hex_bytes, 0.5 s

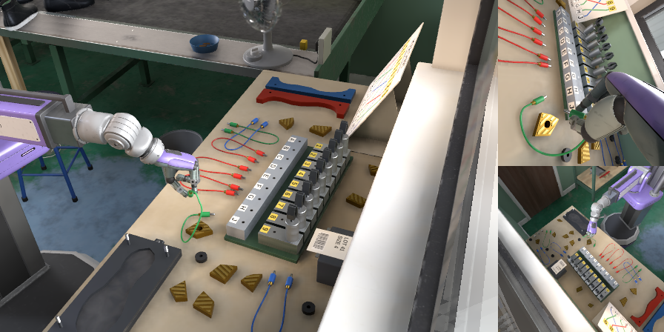R -185 833 987, 15 96 -24, 92 -5 39, 0, tips 18 38 121, 16 62 122, 7 33 71, -8 29 64, -17 31 57. Base. Camera 962, -3 61 79, 100 4 0

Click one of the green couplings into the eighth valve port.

769AA9841760266550FFF80283F7D68137AB7E6800800800800800800800800800800800800
